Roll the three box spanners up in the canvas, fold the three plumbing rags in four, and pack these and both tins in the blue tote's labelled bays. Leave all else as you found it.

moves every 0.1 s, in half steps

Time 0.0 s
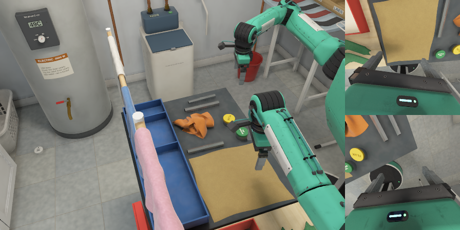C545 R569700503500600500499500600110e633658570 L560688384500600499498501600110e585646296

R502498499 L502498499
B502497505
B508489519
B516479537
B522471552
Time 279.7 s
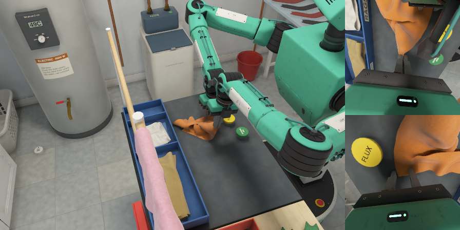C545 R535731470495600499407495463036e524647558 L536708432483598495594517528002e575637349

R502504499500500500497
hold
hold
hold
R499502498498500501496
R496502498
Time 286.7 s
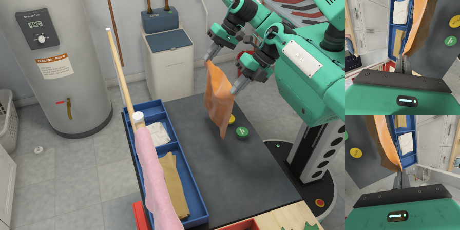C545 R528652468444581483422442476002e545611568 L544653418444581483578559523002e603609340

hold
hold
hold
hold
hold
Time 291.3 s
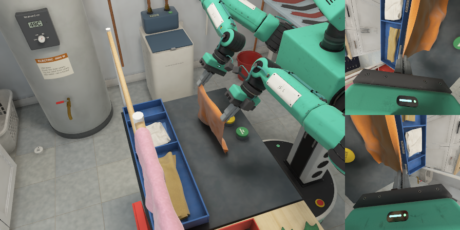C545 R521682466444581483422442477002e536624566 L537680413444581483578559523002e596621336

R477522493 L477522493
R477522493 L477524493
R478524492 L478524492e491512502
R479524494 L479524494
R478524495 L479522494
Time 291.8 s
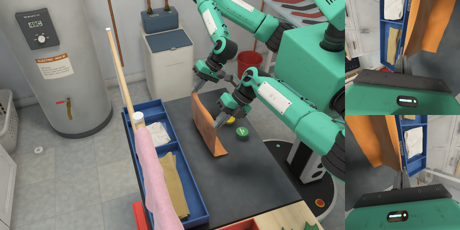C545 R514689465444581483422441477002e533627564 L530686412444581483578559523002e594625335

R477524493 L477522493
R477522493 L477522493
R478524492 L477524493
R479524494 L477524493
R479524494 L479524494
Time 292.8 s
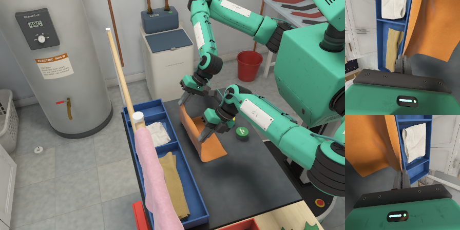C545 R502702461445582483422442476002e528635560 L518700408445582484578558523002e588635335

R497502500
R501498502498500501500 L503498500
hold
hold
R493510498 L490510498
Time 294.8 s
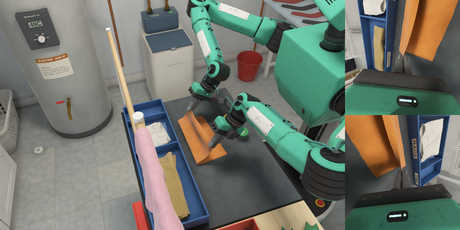C545 R512714464446583483421444477002e526641560 L529713411446582484579557523002e585640336

R528516509 L530520509502500499500
R526518507 L528522509
R525520506 L526522507
R525522506 L526524507
R523522507 L523526507
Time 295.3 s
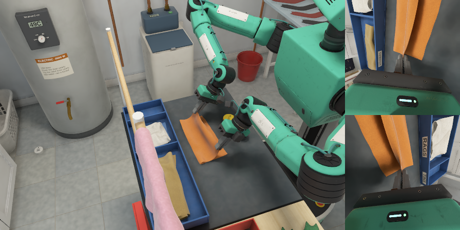C545 R518720466446583484421444476002e525644559 L536720413446583485579556524002e584644336

R521522506 L523528507
R519524505 L521530506
R517524505e494510489 L517530505e489516509
R513518503e495506494 L513522503
R508510501 L510512502
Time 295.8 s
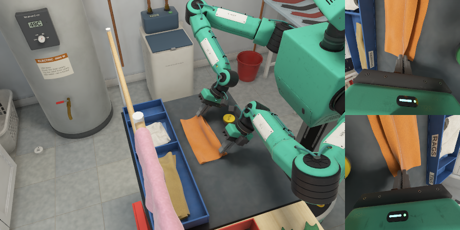C545 R522726467446583483421444477002e524647558 L540726415446583485579556524002e581648338

L506506501
hold
hold
hold
hold
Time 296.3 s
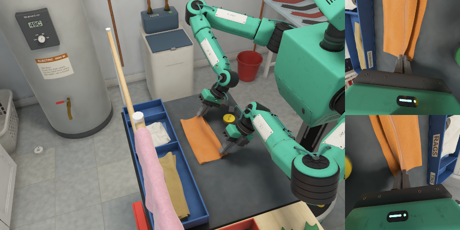C545 R522726467446583484421444477002e524648558 L541727415446583485579556524002e581649338

hold
R504498502 L503498500
R504496502500500500510 L506498501500500500510
R504496502500500500506 L507498502500500500505
R506496501502500499509 L504498502500500500503
R506496501 L504498502
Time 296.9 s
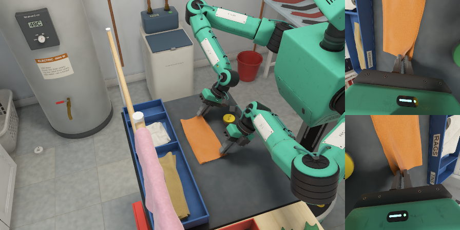C545 R523726467447583484420444476011e524647558 L541727415446583485580556524008e581649338

R506496501502500499509 L506498501500500497503
R507496502500500497500 L508496501
R513494503501500494503 L510494502501498494504
R519492505502500490500 L517492505502500490500
R526492507503500487500 L521492506504500486500
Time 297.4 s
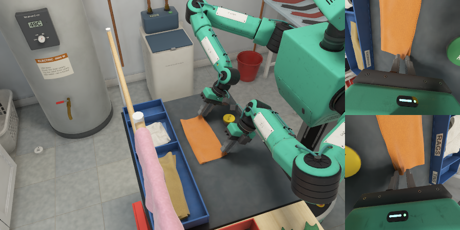C545 R526725468452586485417449475020e524646558 L544726416452586486583551524015e581648338

R528492509504500486500 L525492506506500485500
R528490509505500483500 L523490507505500483504
R522486505505500481500 L521484506505500483500
R518482503505500481504 L515480506506500482503
R510478502506500482500 L508478501505500483500
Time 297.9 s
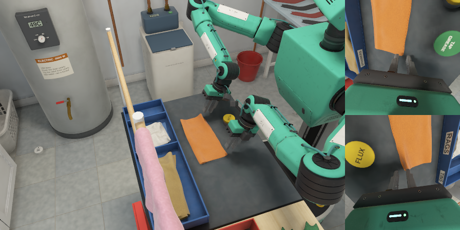C545 R532722470466593489411464473024e526643561 L549723417466593490589536527022e583645336

R503474500506500485505 L504476499505500483504
R500474500504500486500 L502474499503500485500
R500474500504500486503e507482502 L500474500504500486503
R503474500504500486500 L500474500504500486500e509488495
R502476499504500486500 L502474499504500486500e507486499
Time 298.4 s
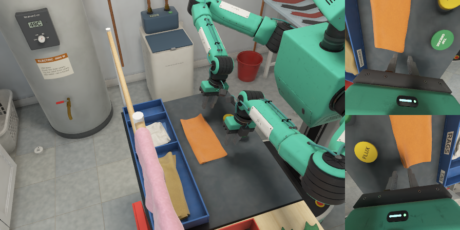C545 R531715470479597493407478472029e528639562 L549716417479598494593522528029e586642334

R500480500504500489500 L500480500504500489500
R501488502502500493500 L501488502502500493500
R503494500
hold
hold
R501498494500496500500 L502498499500496500500
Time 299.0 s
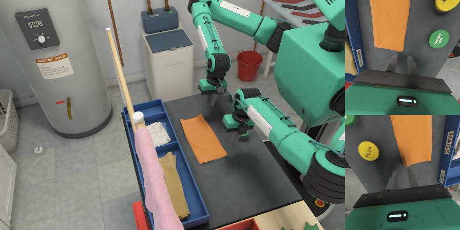C545 R531713470483598495406482471029e528638562 L549714417483598495594518528029e587641334

R497498487502490499503 L502498499502490499503
R493496475503480497500 L500498500504480499500
R491496466505470496500 L500500500504472499500
R490496462505466496500 L502500499504468499500
R490496462503466497500 L503500500504468499500
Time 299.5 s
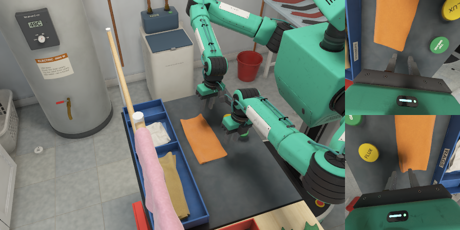C545 R529712464486599495412485455032e526638556 L548714417485599495588516544032e586641334

R488494463504466499500 L503498500504468499500
R488496463504466499503e490498462 L501498502506468498503
R488496463505466496500 L500500500506468498500e500498500
R487494462505466496500 L500500500504468499500
R490496462503466497500 L501500502504468499500
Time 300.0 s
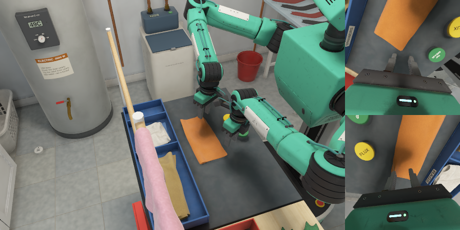C545 R525711453491599495432491427035e523638546 L548714417488599495569512571035e586641335

R488496463503466497500 L501500502504468499500
R490496465505466496500 L500500500506468498500
R491498463506468498503 L500502500506468498503
R491500463504466499500 L500504500504468499500
R493500462503466497500e495506458 L500504500504468499500
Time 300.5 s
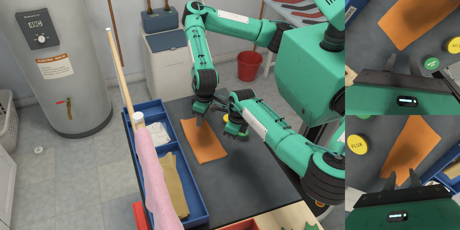C545 R523711443494600497455495411038e520641535 L548715417490599497548508588038e586642334

R494504461503466497500 L498504501504468499500
R495506455503468497500 L497506500506468498500
R495512450505468496500 L497510500506468498500e499508498
R497516446505468496500 L497514500507466499500e500506497
R502522445505470496500 L497516500507466499500
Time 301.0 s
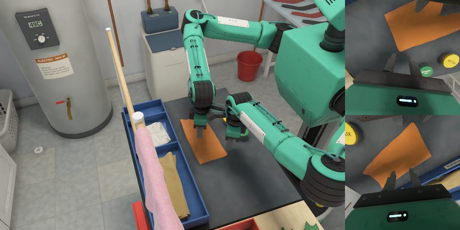C545 R520714430498600501488501401038e519644521 L547718417493600499516502599038e586644334

R503524443503470497500 L496518498506466498500
R503526443502468496500 L493520498504466499500
R503524443502468496500 L492520499504466499500
R504524445503470497500e509524431 L493520501506468498500
R504524448503472497500e511522434 L496520501506468498500
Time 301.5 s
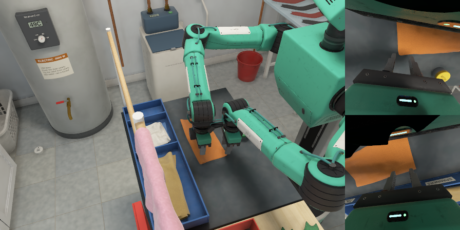C545 R521721414501600504517504402038e520651504 L545724416494600502484497599038e586648333

R504518461503478497500e511516450 L497514500504476499500
R502510478502486499500 L497508500503486500500
R501502492 L500502503501494502500
R502500499498498501500
L501498502500500500500
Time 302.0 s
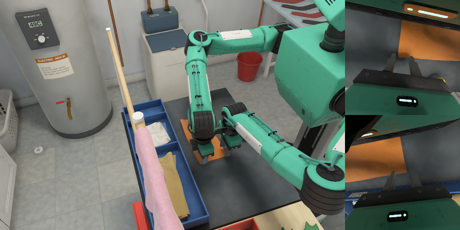C545 R521724408502600506529505404038e522653496 L544726416494600504472495596038e586650333

hold
L501498502
hold
R500498503 L501498504
R498498504 L499498506
hold
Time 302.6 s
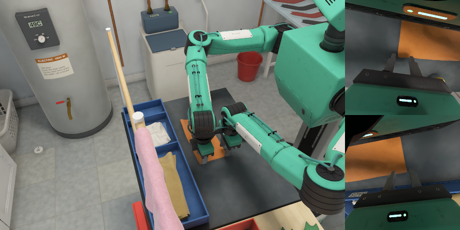C545 R521724408502600506529505404038e522653497 L544726416494600504472495596038e586650333

hold
hold
R501502502 L501502502
R500508503 L501508502
R501514504 L500514503
R499518506 L500516503
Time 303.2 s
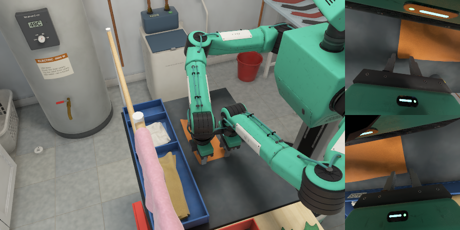C545 R521726408502600506529505404038e521654497 L544728416494600504472495596038e585651333

R501518504 L501514502e495504504
R500512503 L501510502
R501504502
L501500502
hold
hold
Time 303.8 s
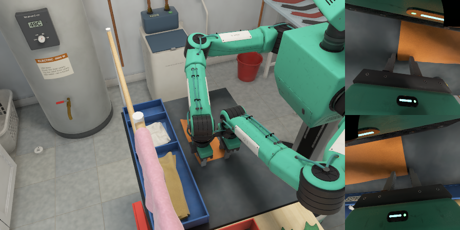C545 R521729409502600506529505404038e521656497 L543731416494600504472495596038e585651333

R501500502 L501500502
R501504502 L500504503
R501506504 L500508503
R501506504 L501506502
R501506502 L501504502
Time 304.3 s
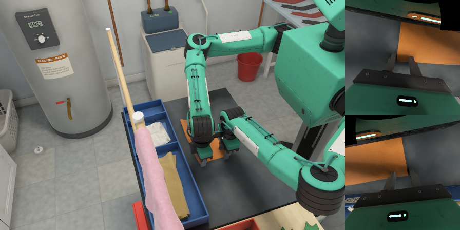C545 R520730409502600506529505404038e521656497 L543732416494600504472495596038e584652333

R501504502 L501504502
R501506502
hold
R503504503502500499496 L501504502500500500496
R501504504 L501504504
R501504504502500499494 L501504507503500500495
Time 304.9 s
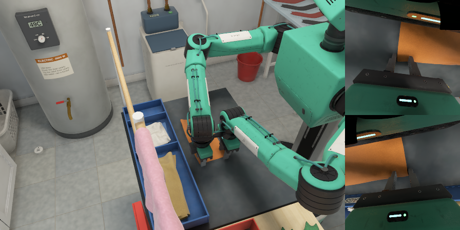C545 R520731409502600506529505404034e521657497 L543732416494600503472495596034e584652334

R501504507
R499504508500500500495 L501502507500498500495
R499504508 L499502508
R499504508501500502495 L499504508500500500496
R500504510503500500500 L501504507
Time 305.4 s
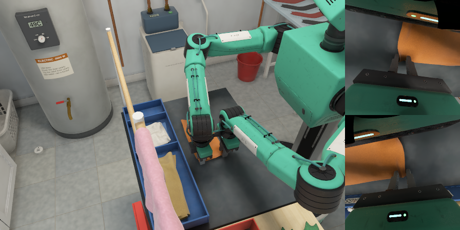C545 R520731409502600505529504404021e521657498 L543732417494600504471495596021e583652334

R499504508502500499495 L499502506500500500496
R499504508 L499502506
R499504508500500500496 L499504506500500500495
R501504507 L501504507
R501504507500500500496 L502504506500500500497
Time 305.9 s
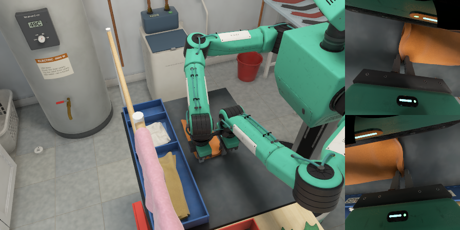C545 R520731411502600505529505404013e520657499 L542732418494600504471494596012e582653335

R501504507 L501504507
R499504506500500500497 L502504506499500498497
R499504506 L502504506
R499504508 L502504506
R499504508 L501504507
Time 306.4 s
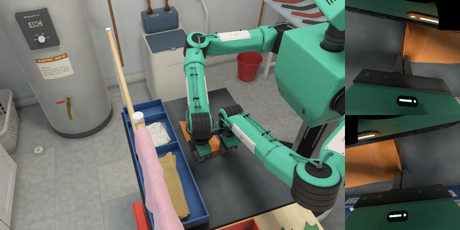C545 R520731412502600506529505404004e520657500 L542732419494600504471495596003e582652336

R498504507
hold
hold
hold
hold
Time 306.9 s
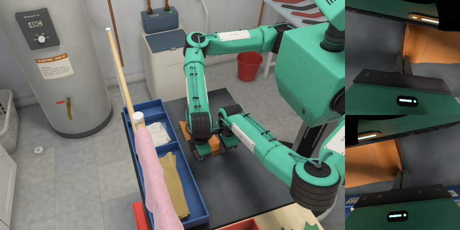C545 R520731412502600506529505404004e520657501 L542732420494600503471495596003e581653336

hold
R500500503 L503498503
R500492503 L503490503499500498500
R499478506497500500500 L503476503497500497500
R499464508496502498500 L504464505496500498500
R500456510496502498500 L503458507493500498500
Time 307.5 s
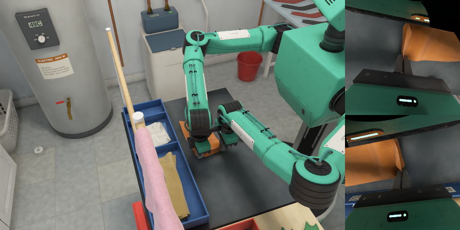C545 R519727413503600504528503404004e520655503 L542728420495600502471497596003e581650337

R500458510494500499500 L500458510
R498460510 L499460511496500498500
R498460510496500498500e500480516 L499460508496500498500
R498458510496500498500 L500460510495500497500
R499458511494500499500 L500460510
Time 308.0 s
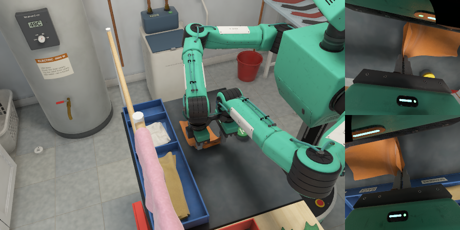C545 R519717415504600501528499404004e519650508 L541718422496600498471501596003e580644341

R499460511494500499500 L499460511496500498500e494472518
R498462510 L499462511494500499500
R499470508497500500500 L500470510
R499482506 L502482506
R500492503 L501492502499500498500
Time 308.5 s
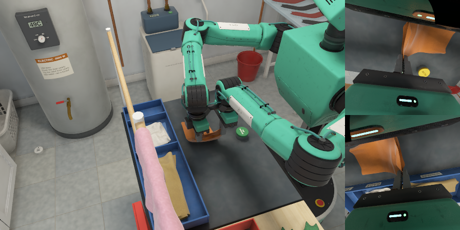C545 R518708418505600497528496404004e519647512 L541709424497600495471504596003e579638344

hold
hold
hold
hold
R501490504497500500500 L503490503
R499478508497502500500 L499480506497502500500
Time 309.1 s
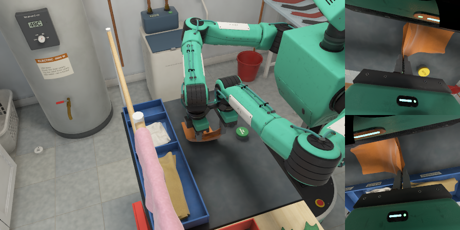C545 R518707418505600496528495404004e519647513 L541708424498600494471505596003e578637344

R496460514496504498500 L499462511496504498500
R497446518494506499500e503478526 L497448515494506499500
R495440522493506501500e504472530 L495440517494508499500
R495438522493506498500e504478533 L495440517493508498500
R493438523493506498500e502482532 L494440515493506498500
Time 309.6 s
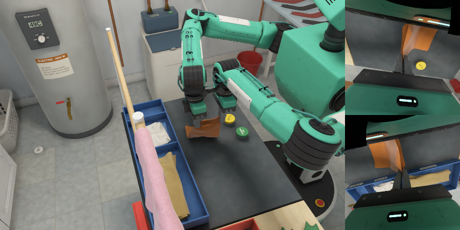C545 R517694422506599491524490403004e520641520 L539695428498599489477510597003e577630350

R493440523493508498500e504482533 L494442515493506498500
R492444525492512499500e505482535 L493444511492512499500
R493448523490516500500e506486539 L493448511490518500500
R493448523487522500500e505488542 L492450509487522500500
R493450523487524500500e507486543 L493452508487524500500
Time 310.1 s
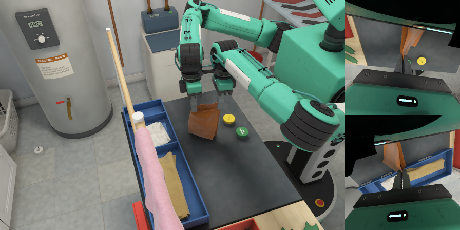C545 R514678429505598480508480402004e521636531 L536679431497598480492519598003e577622357

R490452526489526499500 L491452505487526500500
R490452526487526500500 L488454504487526500500
R490454526487526500500 L488456504487526500500e501476527
R489456527487526500500 L487458506487526503500e508462529
R489460527488526502500 L484460505487526503500e512456531
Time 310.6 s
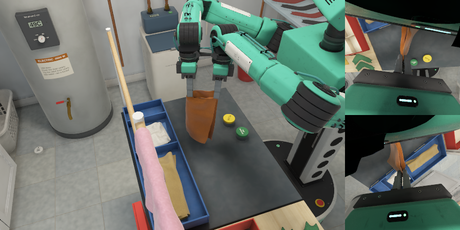C545 R510666436499595468485468406004e524632543 L532668432490595470515531594003e577614364

R487464526488526502500 L483464504487526503500e510466528
R486470524490526503500 L481470505488526504500e502484522
R485472523489526506500 L480474504489526506500e500490516
R486476521489526506500 L478476502489526506500
R486478521489526506500 L477478503489526506500
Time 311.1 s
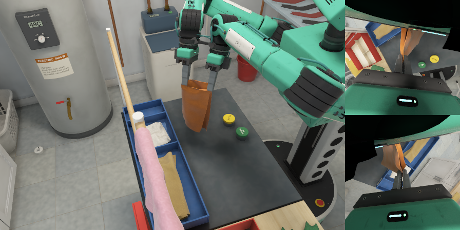C545 R506659443487591460465458416004e528630553 L526660434479591464536541584003e579608370

R485480523489526506500 L475480504488526507500
R484482521488526507500 L475482504489526509500
R484484521489526506500e514492527 L475482504491526508500
R482484519491526508500 L473484504489526506500
R483484517491526508500 L471486503489526506500
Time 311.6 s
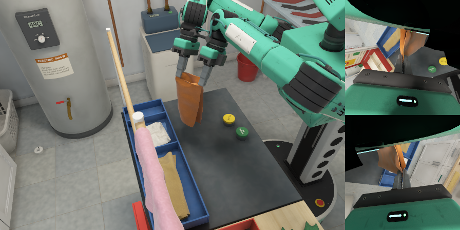C545 R501654449471585457449448432004e532628561 L519656435465586462552551568003e579607372

R481488518489526506500 L470488501491528508500
R477488516491526508500 L464490500490528510500
R474490516492526509500 L459490500490526510500e499502498
R470492514492528509500 L455492498492526509500e497504497
R467494514493528511500 L449494497493526511500
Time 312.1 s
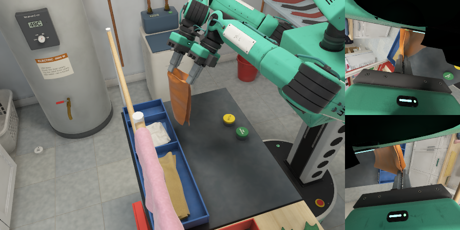C545 R493652453455579459438439451004e534627566 L507654435450579466562561549003e578607372

R465498510493526511500 L445498496494526512500e486528486
R462500507493526511500 L445500496494526512500e485532484
R461500506493526511500 L445500496493526511500
R464500506494526512500 L447500494493526511500
R474500506496520508500 L461500496496520508500
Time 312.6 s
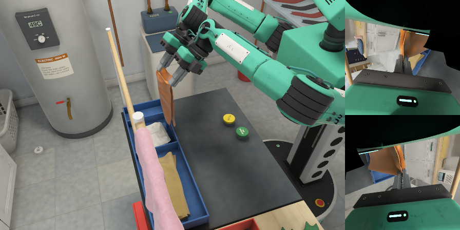C545 R483653456439572467435430470004e534627564 L492655434436572475566569530003e575614369

R485500504498512504500e499494493 L479498496498512507500
L493496498
R500496500500502503500 L500498500
R502498499
hold
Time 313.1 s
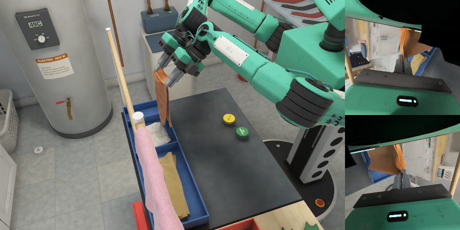C545 R481653456436570469435429473004e534626564 L490655434433571477565571527003e575615368

hold
hold
R506498498 L505498496
L505498493
R505498496
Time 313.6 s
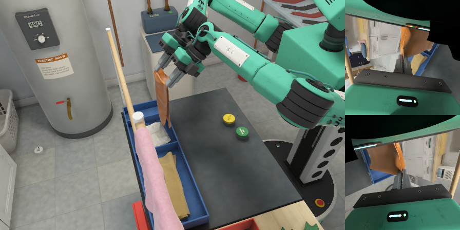C545 R481653456436570469435429473004e534626564 L490655434433571477565571528003e575615367

hold
hold
hold
hold
hold
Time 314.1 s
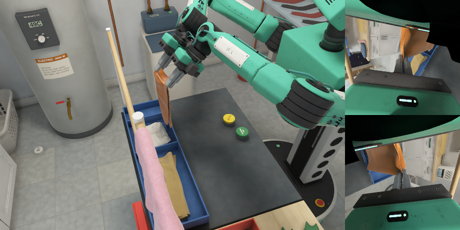C545 R482653456436570469435429473004e534625563 L490655434433571477565571528003e575615367

hold
hold
hold
hold
hold
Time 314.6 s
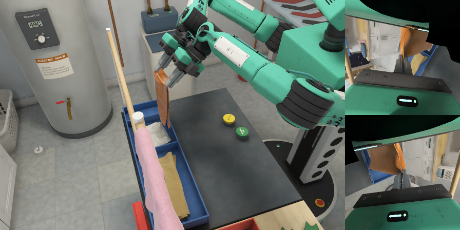C545 R482653456436570469435429473004e534625563 L490655434433571477565571528003e575615367

hold
hold
hold
hold
R500498497500498500500 L502498499
